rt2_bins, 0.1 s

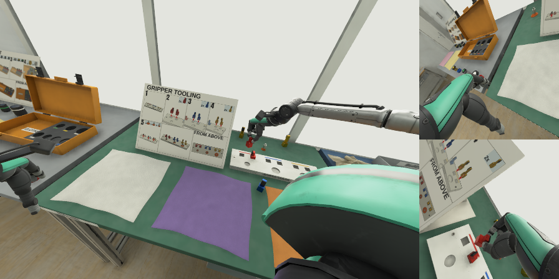R 392 -566 928, 0 -1 -100, 95 -30 0, 3, tips 15 34 124, 16 59 126, 7 45 63, -10 43 56, -22 42 51. L 568 119 913, 0 0 -100, -100 0 0, 96, tips 15 12 123, 21 -106 124, 4 -106 125, -13 -107 122, -28 -104 102. Base. Head -40 29. Camera 143 -59 1275, 58 -57 -58, -64 -76 11

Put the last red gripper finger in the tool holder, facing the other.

0 128 130 127 128 128 117 255 128 128 128 128 128 128 128 128 128 128 128 128 128 128 128 128 128 128 128 128 128 0 128 128 128 128 128 128 128 128 128 128 128 128 128 128 128 128 128 128 128 128
